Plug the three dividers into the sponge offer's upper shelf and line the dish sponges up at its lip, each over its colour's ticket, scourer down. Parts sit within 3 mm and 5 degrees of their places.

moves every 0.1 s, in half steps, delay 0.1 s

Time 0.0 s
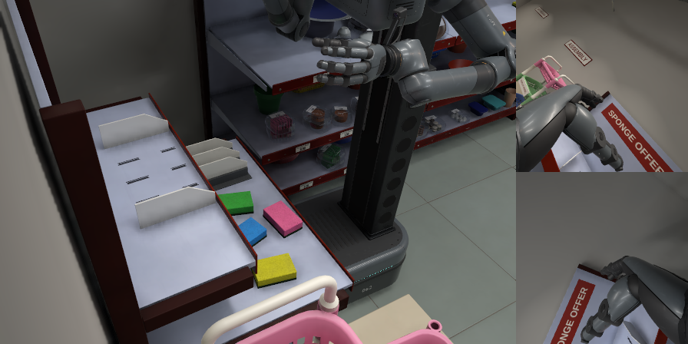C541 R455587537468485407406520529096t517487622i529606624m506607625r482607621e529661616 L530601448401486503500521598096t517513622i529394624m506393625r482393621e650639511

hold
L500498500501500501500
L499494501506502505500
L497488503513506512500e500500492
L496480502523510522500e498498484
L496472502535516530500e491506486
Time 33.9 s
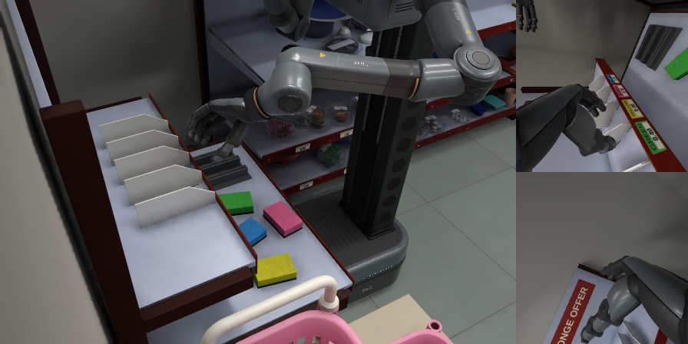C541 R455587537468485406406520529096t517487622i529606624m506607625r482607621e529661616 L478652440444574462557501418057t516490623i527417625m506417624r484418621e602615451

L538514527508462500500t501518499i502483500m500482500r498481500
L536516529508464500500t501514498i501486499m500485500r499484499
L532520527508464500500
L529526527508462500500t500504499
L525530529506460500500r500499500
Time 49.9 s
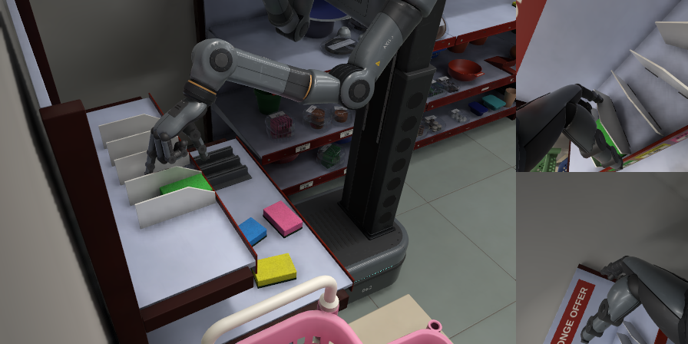C541 R455587537468485407406520529096t517487622i529606624m506607625r482607621e529661616 L461655432509597477584505554071t517512622i529394624m506456575r487460567e553642487

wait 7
L499498504
L499492510
L511476521
L529462533
L556460545
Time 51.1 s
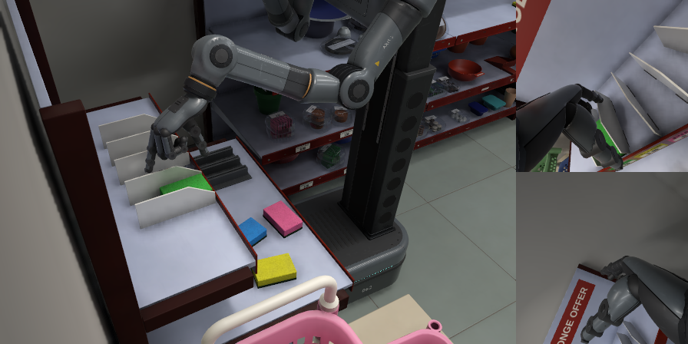C541 R455587537468485407406520529096t517487622i529606624m506607625r482607621e529661616 L462653434509597477584505554071t517512622i529394624m506456575r487460567e553643488

L582468547
L599492535497500497500
L605518520494502495500
L603538507493502493500
L599552497491502495500
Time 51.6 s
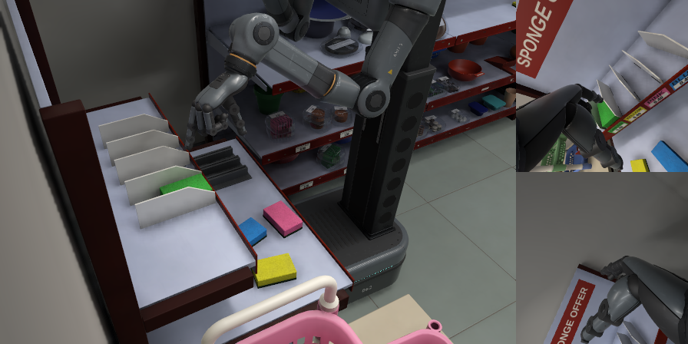C541 R455587537468484407406520529096t517487622i529606623m506607625r482607621e529661616 L483648444509596475585506553071t517512622i529394624m506456575r487460567e568653493

L584568486490504493500
L566582477490504493500
L543594469491504495500
L526602461491502495500e560502507
L517606458490502496500
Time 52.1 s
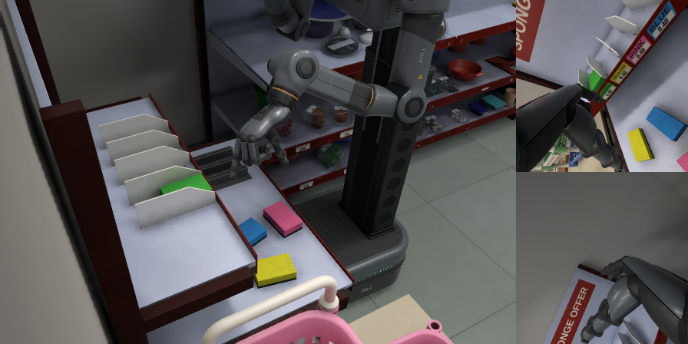C541 R455587537468485406406520529096t517487622i529606624m506607625r482607621e529661616 L503667440513593466587506550071t517512622i529394624m506456575r487460567e592660499

L514604459490504496500
L516602460490504496500
L514602461490504496500
L513592466491504497500
L510578471494502497500
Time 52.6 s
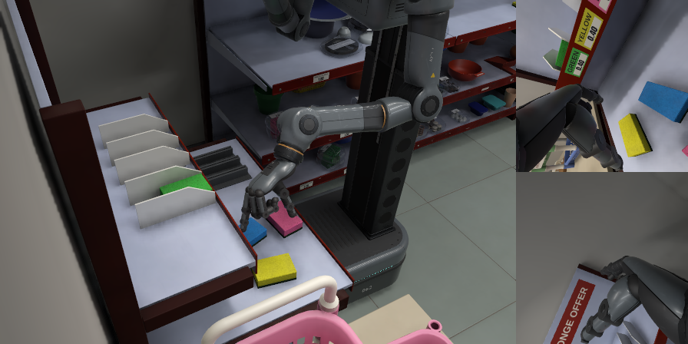C541 R455587537468485407406520529096t517487622i529606624m506607625r482607621e529660616 L508695428516589457588506546071t517512622i529394624m506456575r487460567e600660499

L508556477496502499500
L504536484
L503518491
L501508496
hold
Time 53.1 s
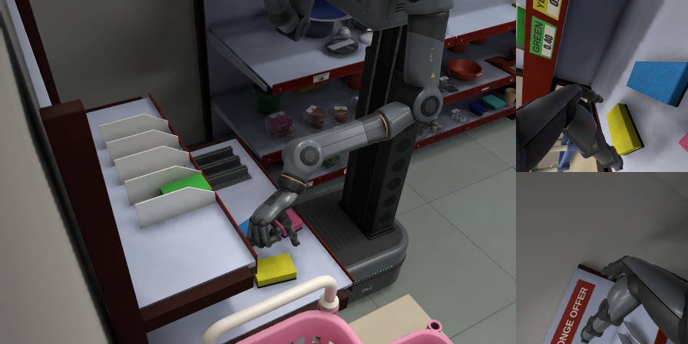C541 R455587537468485407406520529096t517487622i529606624m506607625r482607621e529660616 L510709423517587454589507545071t517512622i529394624m506456575r487460567e600659499

hold
hold
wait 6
L500512494
L501524487
L504534482
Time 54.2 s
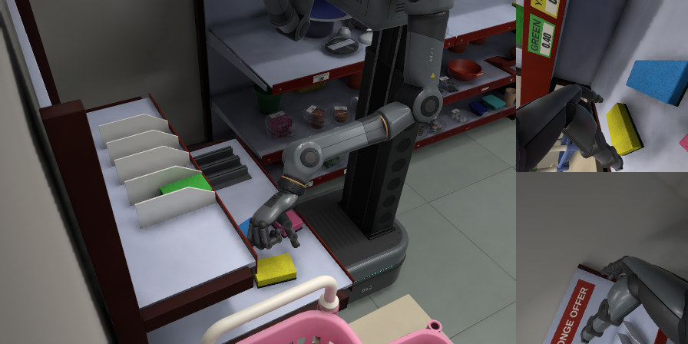C541 R455587537468485407406520529096t517487622i529606624m506607625r482607621e529660616 L510711422516587454589507545071t517512622i529394624m506456575r487460567e599659498

L507538481
L505532486500502500500
L503522489
hold
hold
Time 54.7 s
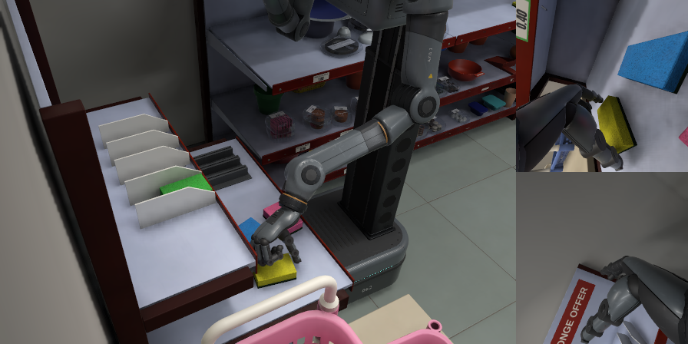C541 R455587537468485407406520529096t517487622i529606624m506607625r482607621e529660616 L511719417516587454589507544071t517512622i529394624m506456575r487460567e597659497

L501500501
Lt500492502i499505502
hold
hold
Li499506500
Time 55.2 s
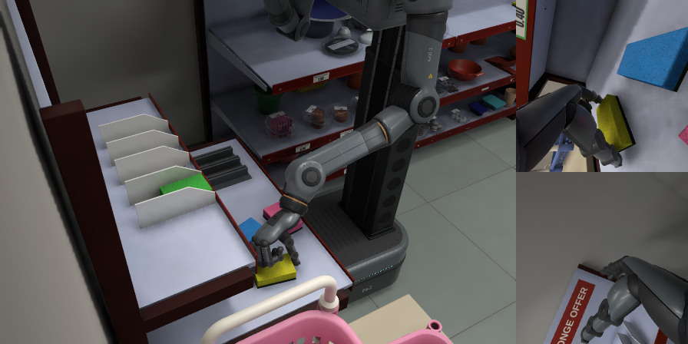C541 R455587537468485407406520529096t517487622i529606624m506607625r482607621e529660616 L511719418516587454589507544064t517507623i529398625m506456575r487460567e597659497

Lt500496501i500504501m500500499r500500499
Lt500495501i500503501m500500497r500500497
L499494501t500494501i500502501
L499482504m500500497r500500497
L497466511t500497500m500500497r500499498
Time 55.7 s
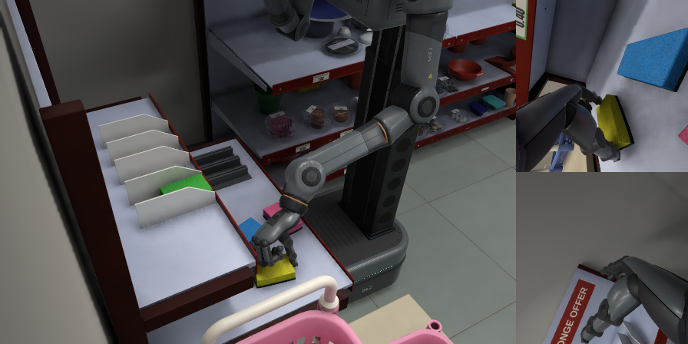C541 R455587537468485407406520529096t517487622i529606624m506607625r482607621e529660616 L511719418516587454589507544057t517502624i528402626m506456573r487460564e597659497

L492448526m500500497r500499498
L491452527
L496476516
hold
hold
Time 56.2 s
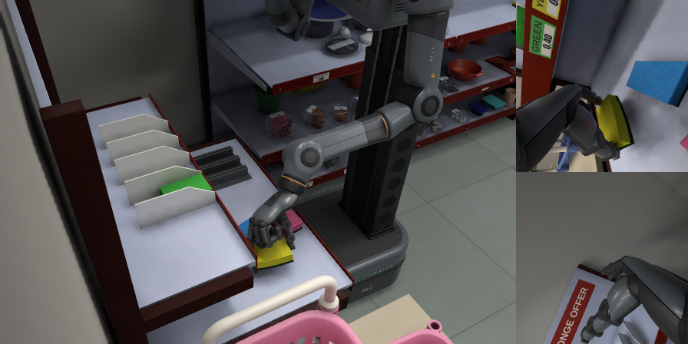C541 R455587537468484407406520529096t517487622i529606624m506607625r482607621e529660616 L510709423516587454589507544055t517501624i528403626m506456569r487459562e600659498

L499500499
hold
hold
L499498501
hold
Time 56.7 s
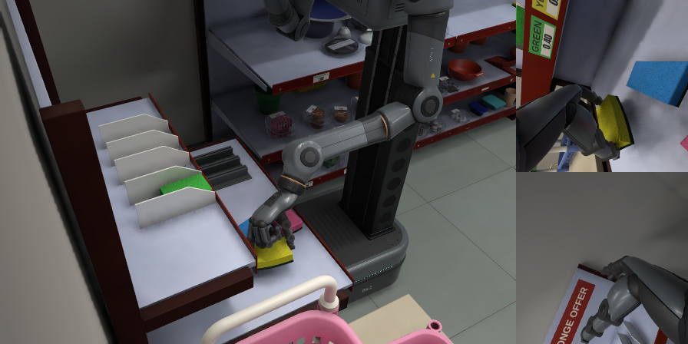C541 R455587537468485407406520529096t517487622i529606624m506607625r482607621e529660616 L510709422516587454589507544055t517501624i528403626m506456569r487459562e600659498

hold
hold
L496474507500498500500
L488444516500496500500
L484420523500494500500
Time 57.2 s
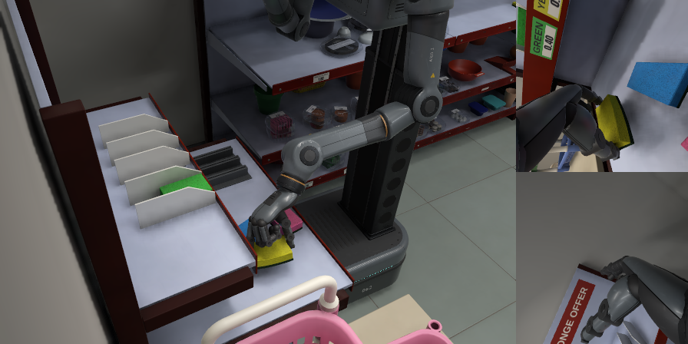C541 R455587537468485407406520529096t517487622i529606624m506607625r482607621e529660616 L509707423516588454589507545055t517501624i528403626m506456569r487459562e600659499

L480404527500494500500
L477398530500494500500
L477396530500494500500
L477398530501494499500e463498487
L475396529500494497500
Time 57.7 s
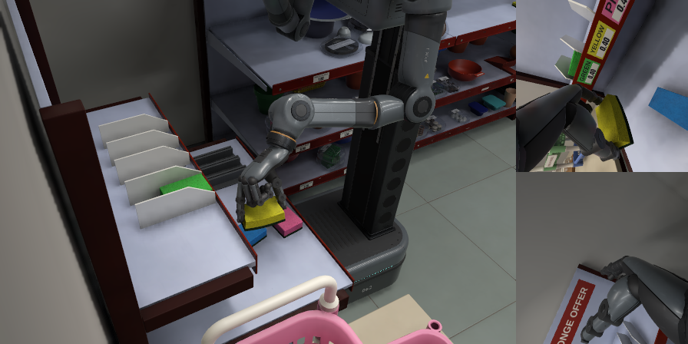C541 R455587537468485407406520529096t517487622i529606624m506607625r482607621e529661616 L503679431518588455586507550055t517501624i528403626m506456569r487459562e592659498

L471398528499494499500
L464402526500492500500
L450408524500492500500
L437414520501492499500
L421428514501492499500
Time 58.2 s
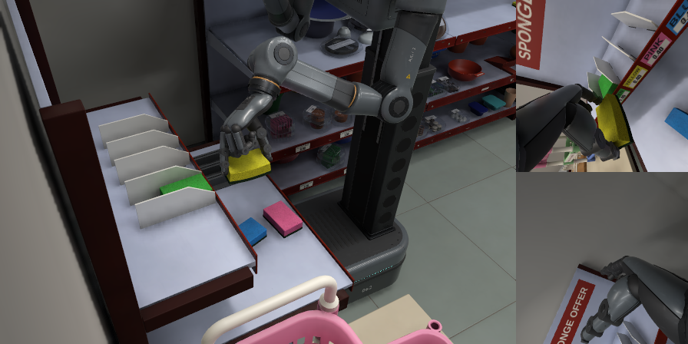C541 R455587537468485407406520529096t517487622i529606624m506607625r482607621e529661616 L494655438521587456583507555055t517501624i528403626m506456569r487459562e578657494

L408442510500492500500
L400458504500494500500e410444481
L397470499500494500500e421438475
L406484494499496501500e437440476
L422498492500496503500e450452489
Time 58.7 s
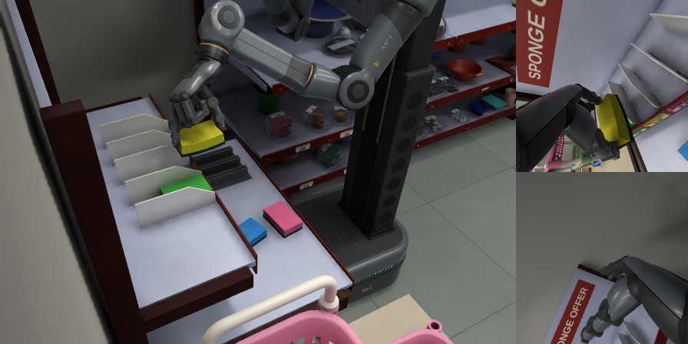C541 R455587537468485407406520529096t517487622i529606624m506607625r482607621e529661616 L470641440526587458579506561055t517501624i528403626m506456569r487459562e552643489

L455516496
L484528499
L500526500
L503514500
L501506499
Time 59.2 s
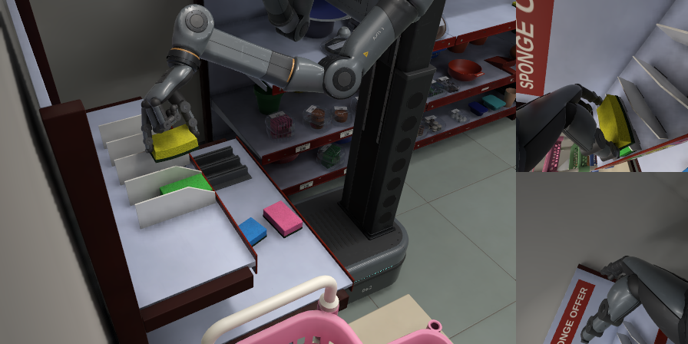C541 R455587537468485407406520529096t517487622i529606624m506607625r482607621e529661616 L459644439526587459578506562055t517501624i528403626m506456569r487459562e546637488

L500504500
hold
hold
hold
hold
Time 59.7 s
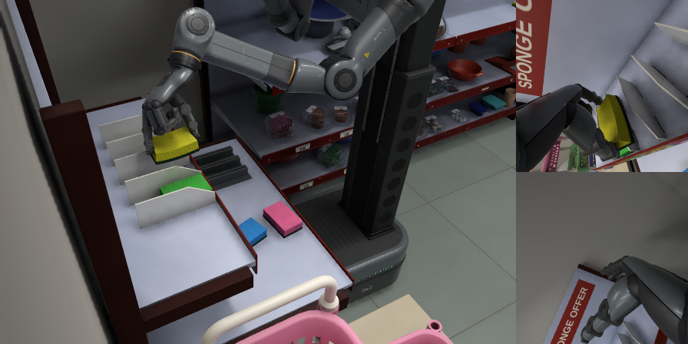C541 R455587537468485407406520529096t517487622i529606624m506607625r482607621e529661616 L459645439525588459578507562055t517501624i528403626m506456569r487459562e547637488

hold
L503500500
hold
hold
L500500500
hold
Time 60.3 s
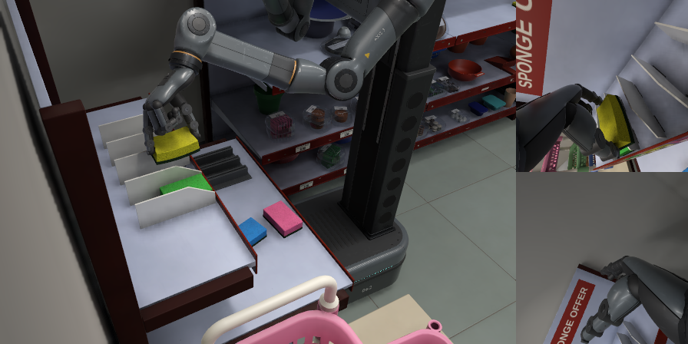C541 R455587537468485407406520529096t517487622i529606624m506607625r482607621e529661616 L460645439525588459578507562055t517501624i528403626m506456569r487459562e547638488

hold
L499504499
L497512497500502500500
L499530499
L500546500
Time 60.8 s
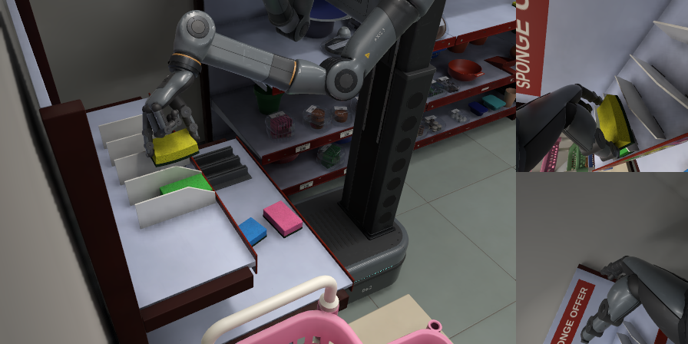C541 R455587537468485407406520529096t517487622i529606624m506607625r482607621e529661616 L459647438525588459579507561055t517501624i528403626m506456569r487459562e547638488

L499558501
L500562500
L500548500
L500532500
L500514500
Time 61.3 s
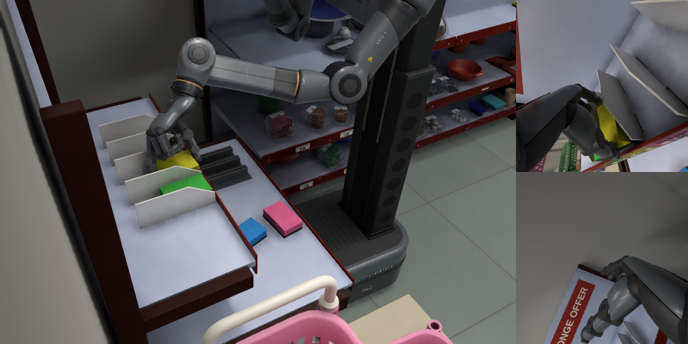C541 R455587537468485407406520529096t517487622i529606624m506607625r482607621e529661616 L459662438525588459579507561055t517501624i528403626m506456569r487459562e551642490

hold
hold
L501502501
L501506501
L501508501t500502500i500499499m500500501r500500501
L500506500t500508499i500495499m500500504r500501503
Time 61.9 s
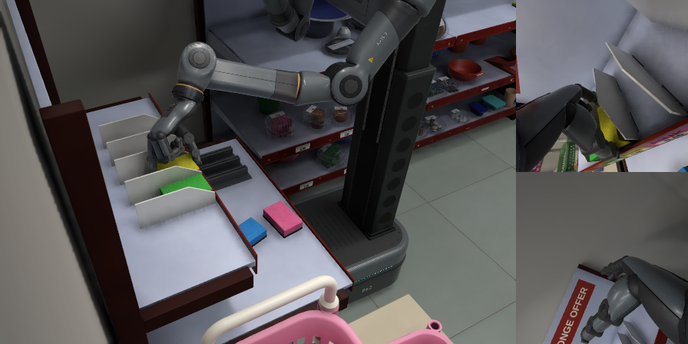C541 R455587537468485407406520529096t517487622i529606624m506607625r482607621e529661616 L459663438525588459579507561055t517501624i528403626m506456569r487459562e551642490

L500504500t500511498i501492498m500500506r500501505
Lt501510498i501493498
hold
Lt500502500i500499500
L500500500
L499498499
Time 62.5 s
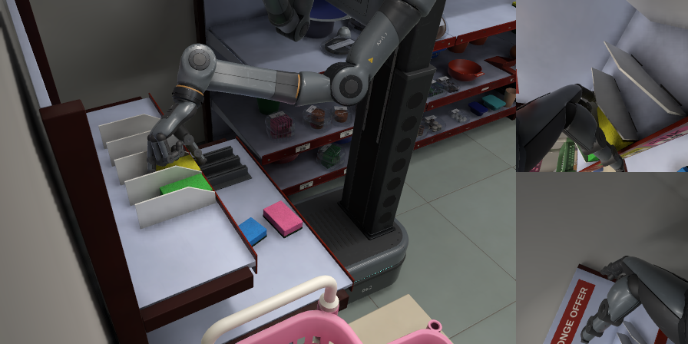C541 R455587537468485407406520529096t517487622i529606624m506607625r482607621e529661616 L459664438525588459579507561071t517513622i529395624m506456575r487460567e551642490

L497490500
L499480499
L501460501
L513446507
L545448523
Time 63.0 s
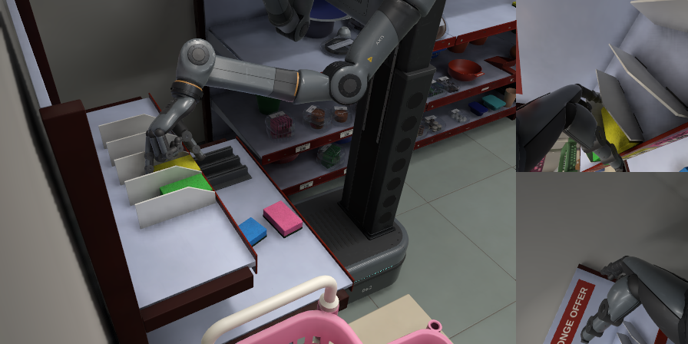C541 R455587537468485407406520529096t517487622i529606624m506607625r482607621e529661616 L459659438525588459579507561071t517513622i529395624m506456575r487460567e550641490

L579462539
L596476547499504499500
L595488545499512499500e577546509
L570506533501522499500e579538503
L544526520501532499500
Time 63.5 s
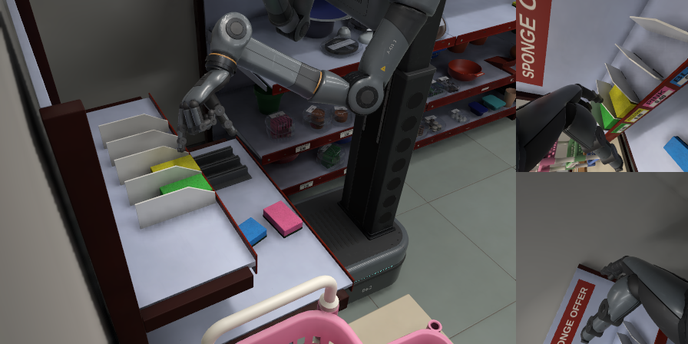C541 R455587537468484407406520529096t517487622i529606624m506607625r482607621e529661616 L478650448522587457581508557071t517513622i529395624m506456575r487460567e564651492

L533536512500536497500
L530536509499538499500
L530534509500538500500
L530534509500538500500
L530536509500538500500
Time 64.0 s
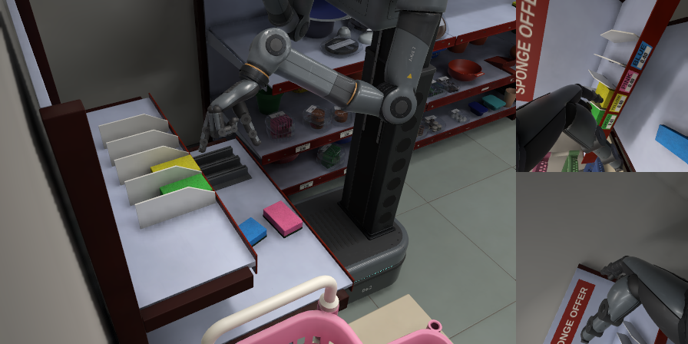C541 R455587537468485406406520529096t517487622i529606624m506607625r482607621e529661616 L487658452508587452596507528071t517513622i529395624m506456575r487460567e584657492

L531540510500538500500
L534544510500538500500
L537546510500538500500
L540550510501538501500
L544554511501538501500
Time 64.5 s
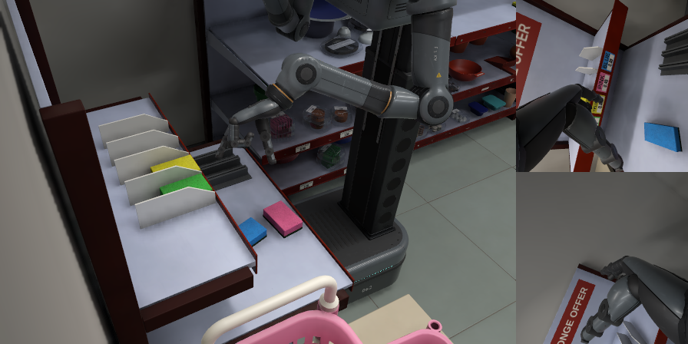C541 R455587537468485406406520529096t517487622i529606624m506607625r482607621e529661616 L495669455490587452599507492071t517513622i529395624m506456575r487460567e605656491

L547558511500536500500
L548562513500538500500
L548566513501538499500
L551570513501538499500
L556574514500538500500e553444465
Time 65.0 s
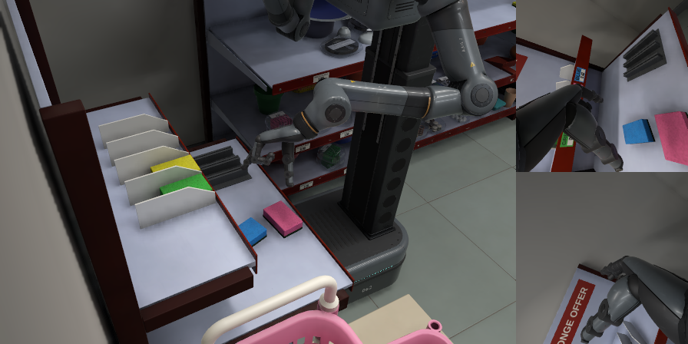C541 R455587537468485407406520529096t517487622i529606624m506607625r482607621e529661616 L508685458474587459590507457071t517513622i529395624m506456575r487460567e627647486

L557576515500538500500e541438459
L550568514500534500500e524440454
L540558510500528500500
L520546502501516499500
L498534496
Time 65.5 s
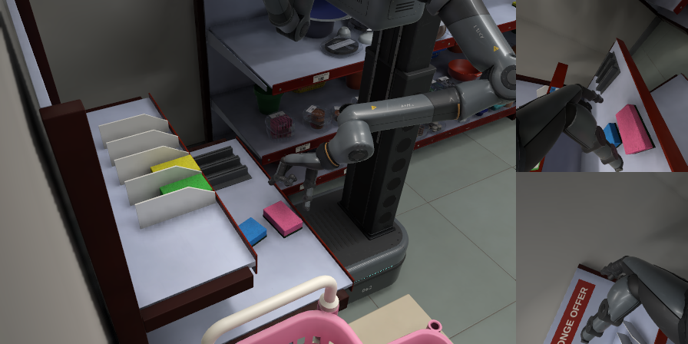C541 R455587537468485407406520529096t517487622i529606624m506607625r482607621e529661616 L521704462462587469572507431071t517513622i529395624m506456575r487460567e636631476

L493520496
L496510499
hold
hold
hold
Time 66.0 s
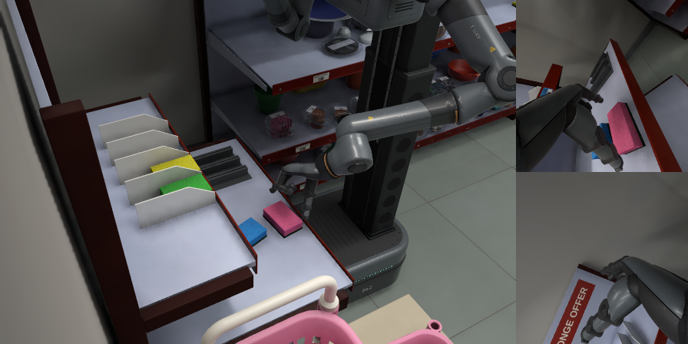C541 R455587537468485407406520529096t517487622i529606624m506607625r482607621e529661616 L521709462462587470571507429071t517513622i529395624m506456575r487460567e633632474

hold
hold
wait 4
L497512500
L493526499
L487536493
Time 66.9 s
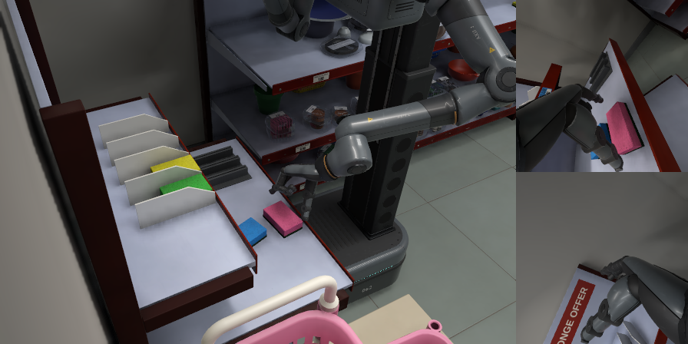C541 R455587537468485407406520529096t517487622i529606624m506607625r482607621e529661616 L520712462462588470571507429071t517513622i529395624m506456575r487460567e632633474

L483538489
L486534492
L490522493
L496510499
hold
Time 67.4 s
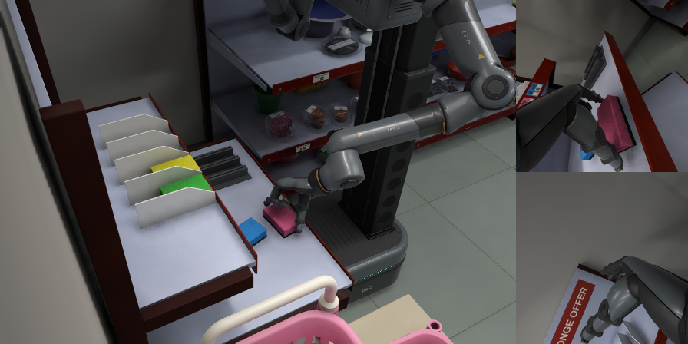C541 R455587537468485407406520529096t517487622i529606623m506607625r482607621e529661616 L517719459462588470570507429071t517513622i529395624m506456575r487460567e627636473

L500500500
Lt500495501i499507501
Lt500493501i499509501
Lt500492502
hold
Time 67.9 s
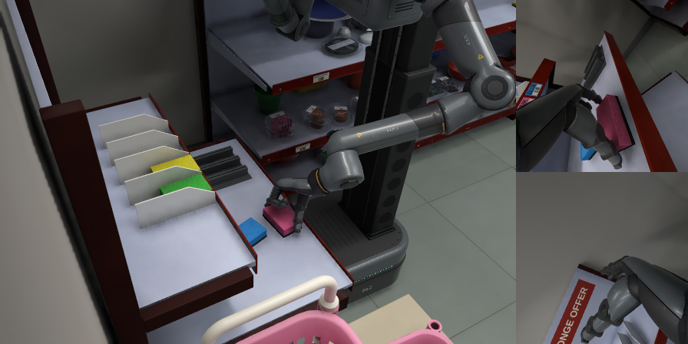C541 R455587537468485407406520529096t517487622i529606624m506607625r482607621e529661616 L517719460462588470571507429063t517509623i528402625m506456575r487460567e627637473

Lt500497501
hold
hold
hold
Lt500501500i500504501
Lt500497501i499507501m500500498r500500498
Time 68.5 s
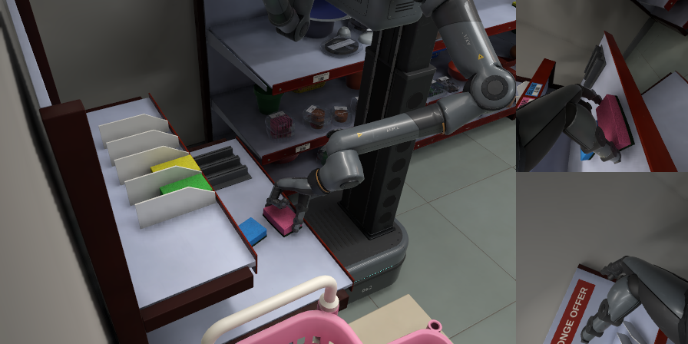C541 R455587537468485407406520529096t517487622i529606624m506607625r482607621e529661616 L517719460462588470571507429059t517505624i528403625m506456575r487460567e627637473

L500498500t500497501m500500497r500500497
L503488500
L507476504m500500497r500500497
L517458514m500500497
L526448519r500499498
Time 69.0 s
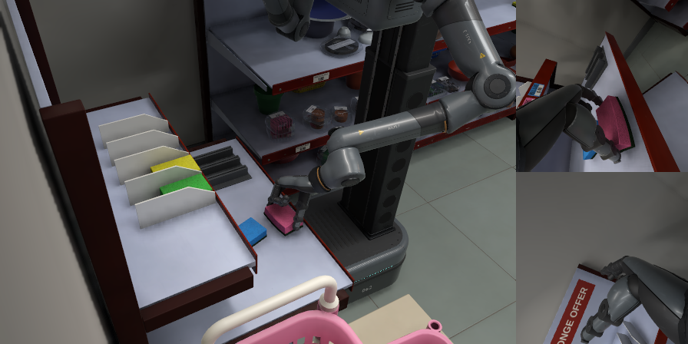C541 R455587537468485407406520529096t517487622i529606624m506607625r482607621e529661616 L517717460462587470571507429056t517504624i528408625m506456572r487460564e628635473

L520462514i500501500
Lt500499500
hold
Lr500500501
Lt500499500i500501500m500500501
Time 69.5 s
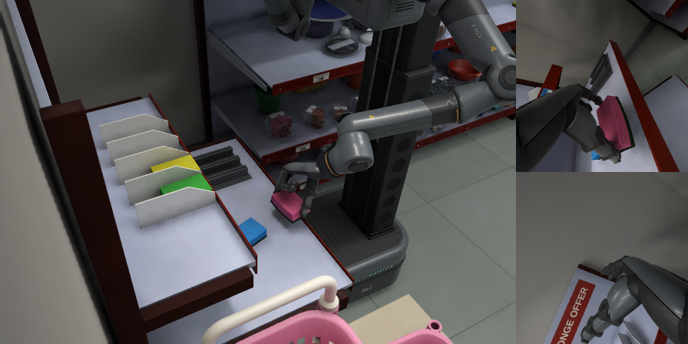C541 R455587537468485407406520529096t517487622i529606624m506607625r482607621e529661616 L521709462462588470571507429056t517505624i528407625m506456570r487459562e634631474

hold
L493488502500496500500m500500502r500501502
L479468502500486500500t500499500i500501500e502530530
L463446504500476500500m500500502e497550550
L452430504500468500500r500500501e482562560
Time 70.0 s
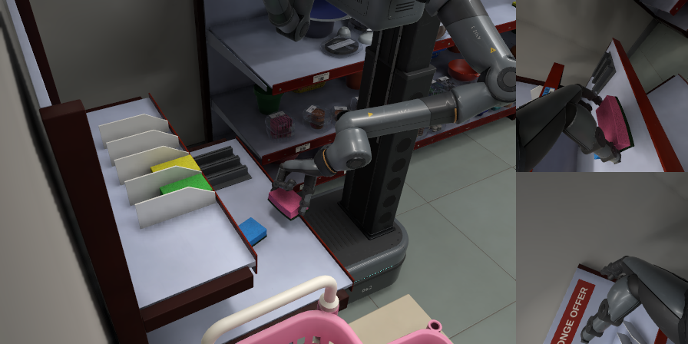C541 R455587537468485407406520529096t517487622i529606624m506607625r482607621e529661616 L519706463463588469574507433057t517505624i528407625m506456571r487460564e634634476

L445420506500464500500e465568563
L445418506500462500500m500500501
L445418503499462501500
L445420503499462501500t500499500
L444420504500462500500r500500501
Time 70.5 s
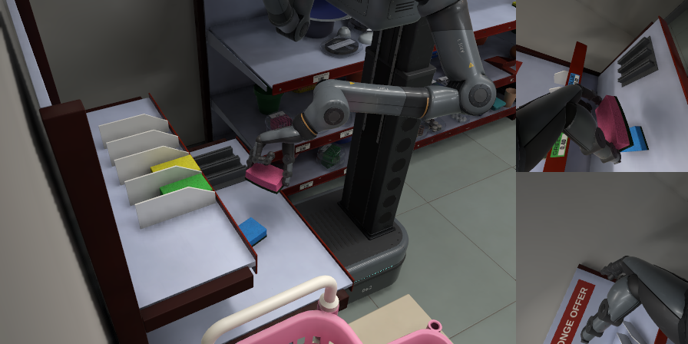C541 R455587537468485407406520529096t517487622i529606624m506607625r482607621e529661616 L505685463475588459591507460057t517505624i528407625m506456573r487460565e624651491

L444422504499464499500
L444420504499464499500
L445420506500462500500
L444422504500462500500
L442426500500464500500
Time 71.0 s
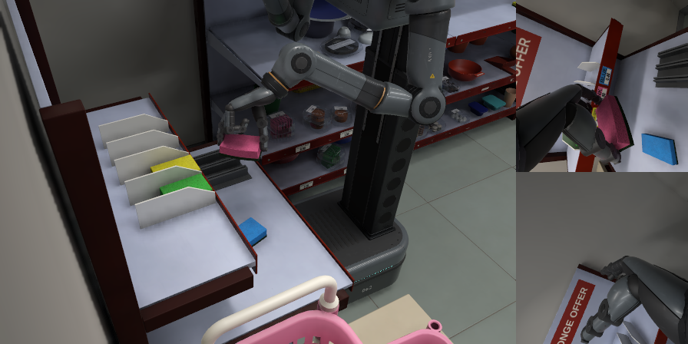C541 R455587537468485407406520529096t517487622i529606624m506607625r482607621e529661616 L490664464492588453600507495058t517506623i528407625m506456573r487460565e597658495

L438432496500464500500
L433440492500464500500
L429448488500464500500e393460485
L425456484500464500500e400448475
L423466477499464501500e406442483
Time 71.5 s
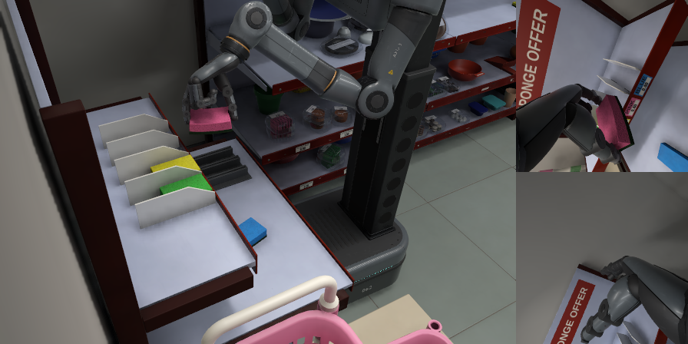C541 R455587537468485407406520529096t517487622i529606624m506607625r482607621e529661616 L473646463509588453595506529058t517506623i528407625m506456573r487460566e566652493

L420474471499464501500e412434486
L420484471500466500500e419428484
L427492470500470500500e429432494
L448506476500480500500
L477522489
